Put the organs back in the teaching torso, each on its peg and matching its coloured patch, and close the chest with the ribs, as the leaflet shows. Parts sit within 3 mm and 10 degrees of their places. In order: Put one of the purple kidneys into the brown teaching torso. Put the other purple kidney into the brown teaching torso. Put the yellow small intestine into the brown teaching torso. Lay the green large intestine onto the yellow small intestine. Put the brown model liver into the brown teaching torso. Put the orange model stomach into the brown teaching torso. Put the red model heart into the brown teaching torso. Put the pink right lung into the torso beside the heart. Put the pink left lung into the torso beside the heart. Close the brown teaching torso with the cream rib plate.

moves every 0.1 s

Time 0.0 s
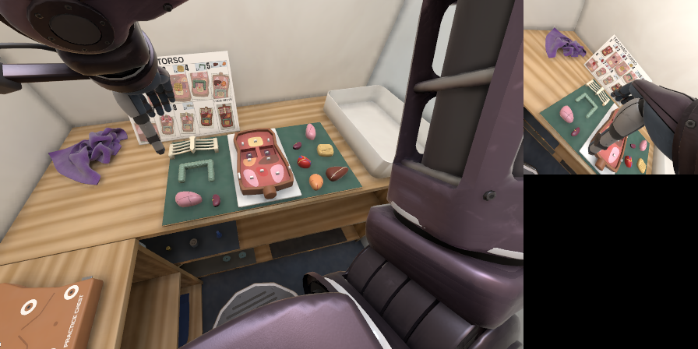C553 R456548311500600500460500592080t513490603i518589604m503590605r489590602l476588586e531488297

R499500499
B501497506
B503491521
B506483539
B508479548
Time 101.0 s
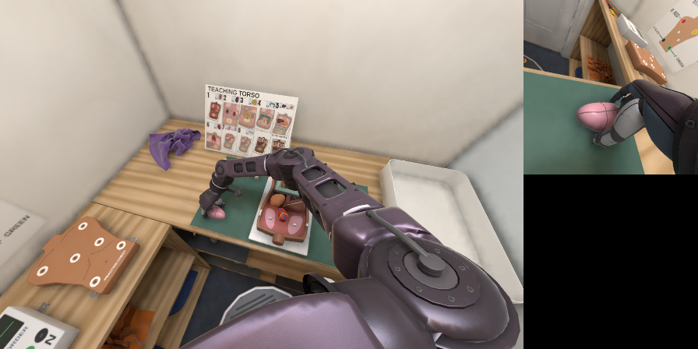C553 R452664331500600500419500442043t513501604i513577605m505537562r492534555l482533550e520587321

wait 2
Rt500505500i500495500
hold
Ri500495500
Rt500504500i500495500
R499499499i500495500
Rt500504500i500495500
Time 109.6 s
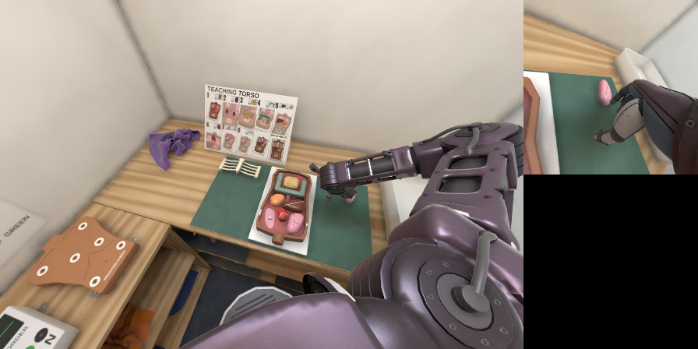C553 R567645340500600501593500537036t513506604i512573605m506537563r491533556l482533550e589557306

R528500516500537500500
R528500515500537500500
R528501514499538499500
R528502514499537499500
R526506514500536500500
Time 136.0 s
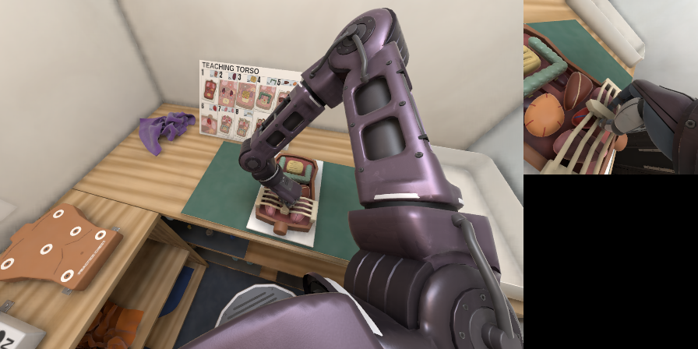C553 R517622320499600499596501471009t513524605i513555606m506538553r492536547l482535543e536529327

R499488499t500495500i500505500
R500476499t500483499i500517499m500499504r500500501l500498502
R500463497i500515500m499500505r500498505l500499502
R501456494t500489500m499500505r500499504l500498504e515470485
R502460487t500496500i500503500m500500505e512470484
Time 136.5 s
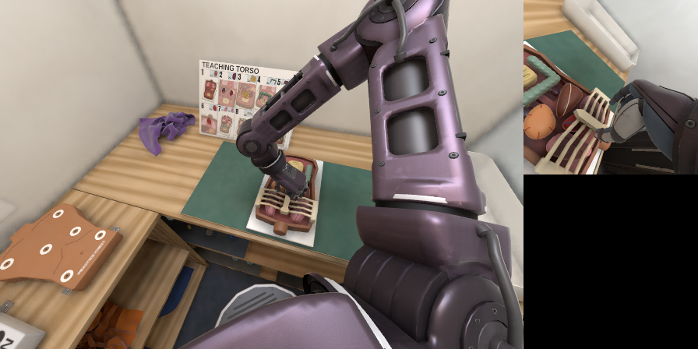C553 R517606319499600499596501471034t513508604i513571605m505538558r492535551l482533546e541520323

R504471480m500499504r500499503l500500501e508475486
R504484477m500499503l501500501
R504495479r500499503l501500501
R502500487
Rl500500501
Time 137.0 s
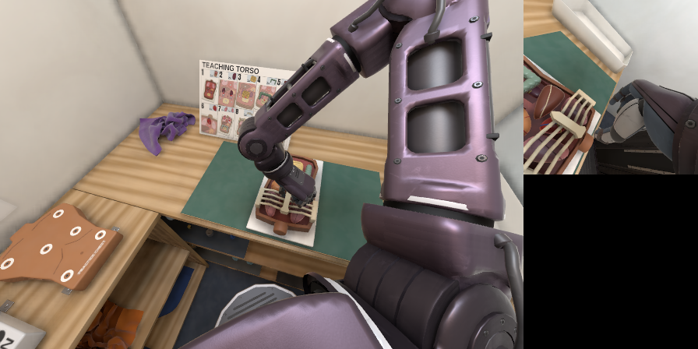C553 R519601310499600499596501471034t513507604i513571605m505537562r492533555l482533548e544513319

Rr500500501l500500501
Rl500500501
Rl500500501
Rl500500501
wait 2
R499501500
hold
R499500499
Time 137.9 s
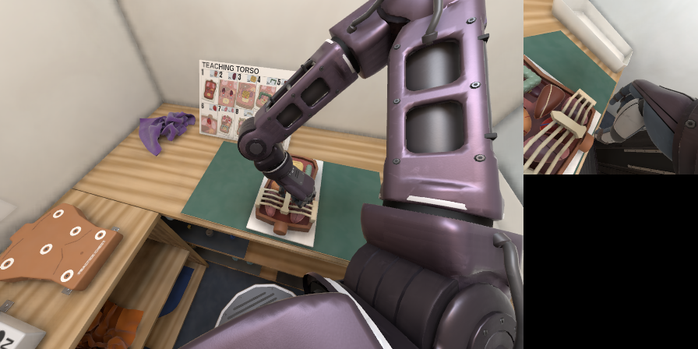C553 R519601310499600499596501471034t513507604i513571605m505537562r492533555l482533550e544513319

hold
hold
hold
hold
hold
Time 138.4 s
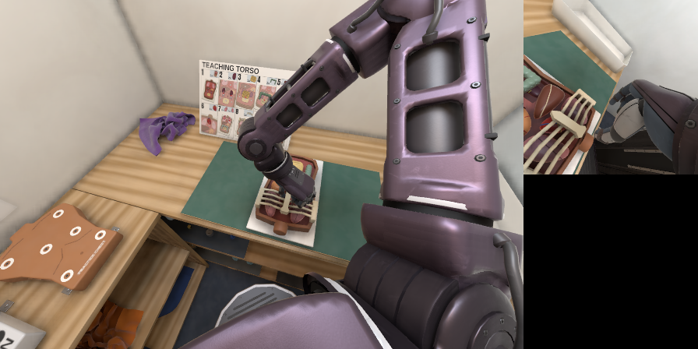C553 R519601310499600499596501471034t513507604i513571605m505537562r492533555l482533550e543513319

hold
hold
hold
hold
hold
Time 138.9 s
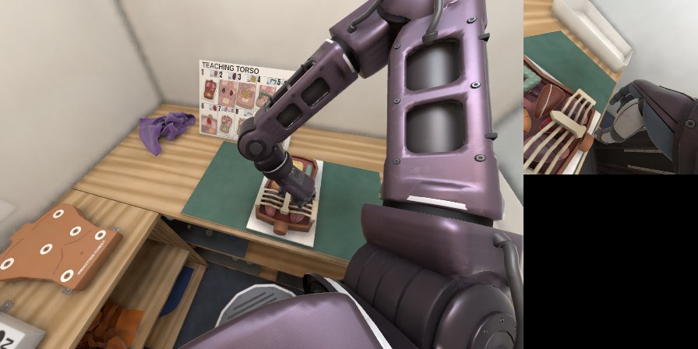C553 R519601310499600499596501471034t513507604i513571605m505537562r492533555l482533550e543513319

done
